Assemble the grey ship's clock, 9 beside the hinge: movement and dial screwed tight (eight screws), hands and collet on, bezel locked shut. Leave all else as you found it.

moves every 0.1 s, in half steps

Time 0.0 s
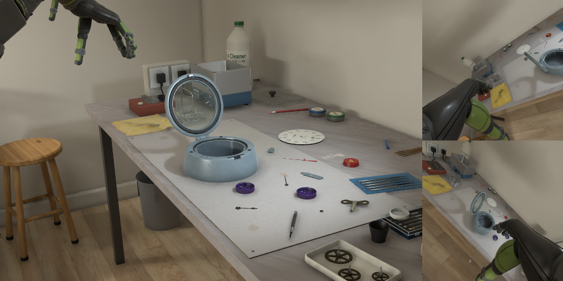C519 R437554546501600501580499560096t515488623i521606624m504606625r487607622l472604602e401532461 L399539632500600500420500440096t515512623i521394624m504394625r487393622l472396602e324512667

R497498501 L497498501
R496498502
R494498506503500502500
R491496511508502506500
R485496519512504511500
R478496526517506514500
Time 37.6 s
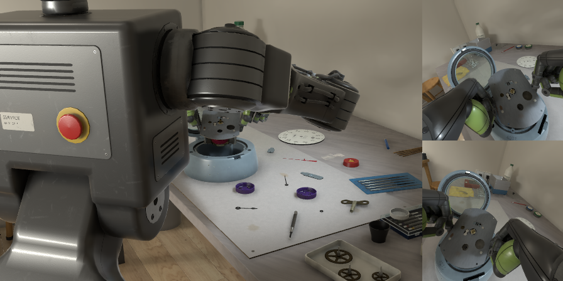C519 R517611581463592512512492599000t521544581i517550625m506544574r490540566l478539559e550568476 L488611583539592507497509400000t521456580i518454624m506457575r490460566l478461559e396564527

hold
Ri500501500
Li500499500
hold
Ri500503500
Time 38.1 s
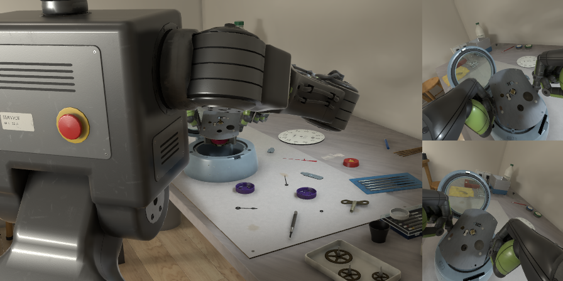C519 R517611581463592512512492599000t521544581i517547624m506544574r490540566l478539559e550568476 L488611583539592507497509400000t521456580i518454624m506457575r490460566l478461559e396564527

hold
Ri499504501 Li500498501
hold
Ri499504501
Ri499504501 Li500499500
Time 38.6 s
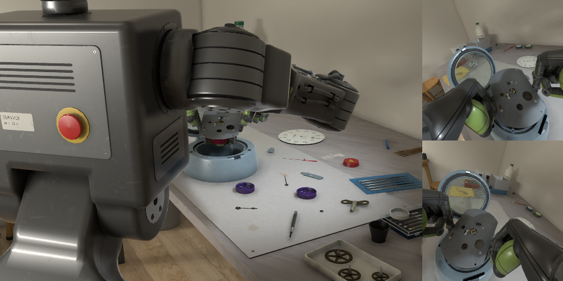C519 R517611581463592512512492599000t521544581i517548625m506544574r490540566l478539559e550568476 L488611583539592507497509400000t521456580i517451625m506457575r490460566l478461559e396564527

Ri499504501
Ri499504501 Li500501500
Li499498500
Li500499500
Ri500502500
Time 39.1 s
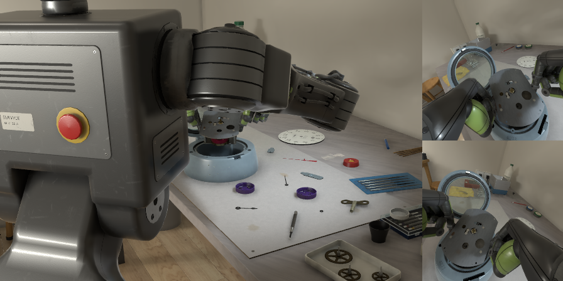C519 R517611581463592512512492599000t521544581i517551625m506544574r490540566l478539559e550568476 L488611583539592507497509400000t521456580i517450625m506457575r490460566l478461559e396564527

Ri500501500
Li500503499
hold
hold
R486490503i500504501 L506492499i500503499
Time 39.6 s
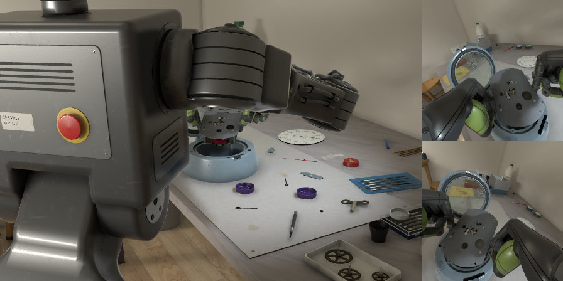C519 R517611581463592512512492599000t521544581i517549625m506544574r490540566l478539559e550568476 L488611583539592507497509400000t521456580i517450625m506457575r490460566l478461559e396564527

R484490509 L504492505i500504499
R482494512 L503494507
R482498509 L505500503i501504499
R485504504i499503500 L506506499
R486506500 L508508496
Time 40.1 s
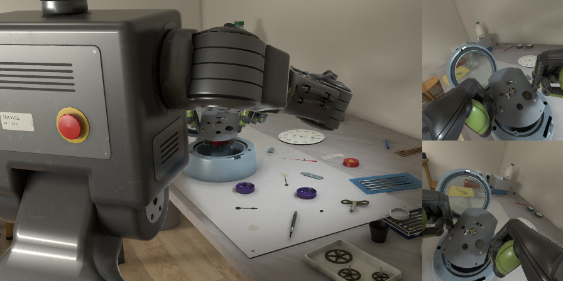C519 R516613583463592512512492599000t521544581i517550625m506544574r490540566l478539559e547568478 L487613585539592506496508400000t521456580i517452624m506457575r490460566l478461559e396565527

R487508498 L508508496
R487508498 L509510494
R486508500 L509510494
R487506501 L509510494
R487508501 L508510496
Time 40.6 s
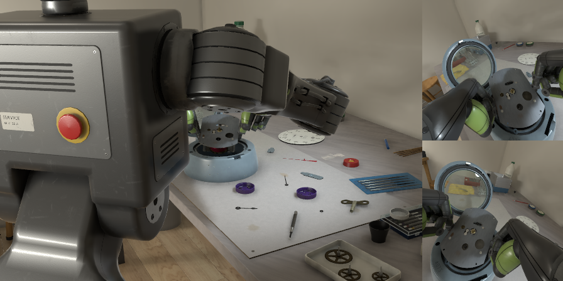C519 R516618583463592512512492599000t521544581i517550625m506544574r490540566l478539559e546570478 L487618585539592506497509400000t521456580i517453624m506457575r490460566l478461559e397568526

R486508500 L508510496
R487502498 L508504496i500501500
L509498494
R488490499
hold
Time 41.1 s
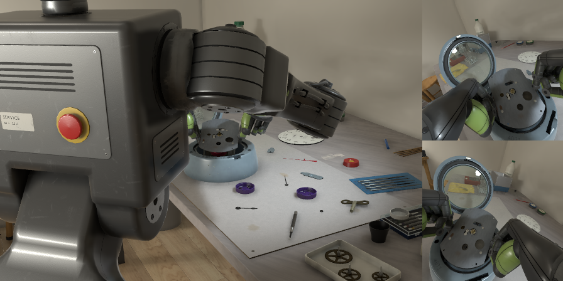C519 R516621583463592512512492599000t521544581i517550625m506544574r490540566l478539559e545571478 L487621585539592507497509400000t521456580i517453624m506457575r490460566l478461559e397569526

hold
hold
Li500499500
hold
Li499499500
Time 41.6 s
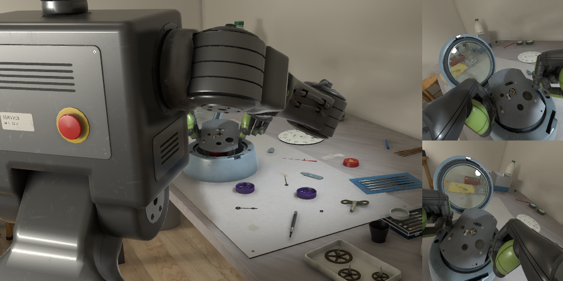C519 R516621583463592512512492599000t521544581i517550625m506544574r490540566l478539559e545571478 L487621585539592507497509400000t521456580i517454624m506457575r490460566l478461559e397569526

hold
Li499498501
hold
Li499498501
hold
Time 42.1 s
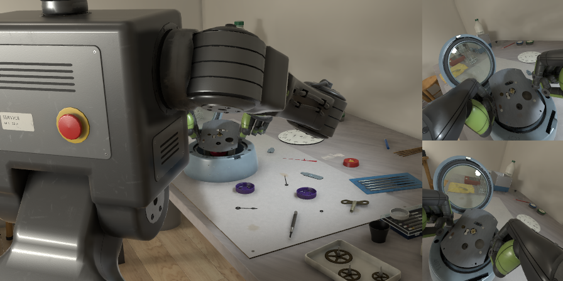C519 R516621583463592512512492599000t521544581i517550625m506544574r490540566l478539559e545571478 L487621585539592507497509400000t521456580i517450625m506457575r490460566l478461559e397569526

hold
Li500501499
hold
hold
hold
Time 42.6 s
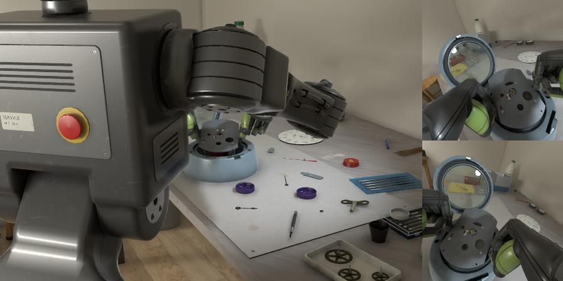C519 R516621583463592512512492599000t521544581i517550625m506544574r490540566l478539559e545571478 L487621585539592507497509400000t521456580i517453624m506457575r490460566l478461559e397569526

R488496499 L511498495
R488504499 L511506495
R487508498 L509510494i499497501
R486508500 L508510496
R486510500 L509510494
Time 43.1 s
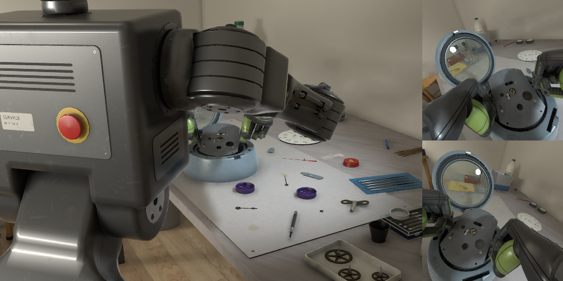C519 R516624583463592512512492599000t521544581i517550625m506544574r490540566l478539559e544573478 L487624585539592507497509400000t521456580i517451625m506457575r490460566l478461559e398571525

R487508498 L509510494
R488500499
Li500501499
Li500502499
Ri500504501
